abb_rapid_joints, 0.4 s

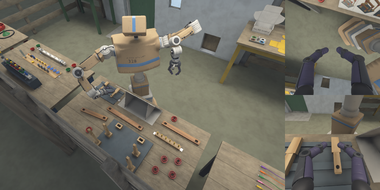R joints 72 66 -126 97 -52 47 74, 104 -309 932, -55 69 -47, 78 62 1, 27, tips 0 -22 146, 0 21 147. L joints 145 35 -117 125 -73 37 -128, 308 260 1204, 2 4 -100, -53 -85 -5, 20, tips 0 19 146, 0 -18 147. Torso joints 616. Base. Camera 1234 -195 2200, -61 11 -79, 22 97 -4
T_ROB_R: MoveAbsJ [72.1,66.1,-126.3,97.2,-52.1,47.2,73.6], vmax, fine, tool0;
T_ROB_R: g_MoveTo 27.2;
T_ROB_R: Set_thumb [0.0,-22.4,146.3];
T_ROB_R: Set_index [0.0,21.3,146.8];
T_ROB_L: MoveAbsJ [144.7,35.3,-117.4,125.2,-73.2,37.3,-127.5], vmax, fine, tool0;
T_ROB_L: g_MoveTo 20.4;
T_ROB_L: Set_thumb [0.0,18.7,145.8];
T_ROB_L: Set_index [0.0,-18.3,146.8];
Set_torso [616.5];
Set_base [0.0,0.0,0.0];

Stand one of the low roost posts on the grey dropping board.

T_ROB_R: Set_thumb [0.0,-22.3,146.3];
T_ROB_R: Set_index [0.0,21.1,146.9];
T_ROB_L: MoveAbsJ [144.6,35.3,-117.4,125.1,-73.2,37.3,-127.6], vmax, fine, tool0;
T_ROB_L: g_MoveTo 20.9;
T_ROB_L: Set_thumb [0.0,19.0,145.8];
T_ROB_L: Set_index [0.0,-18.6,146.9];
Set_base [-2.3,-10.4,2.4];
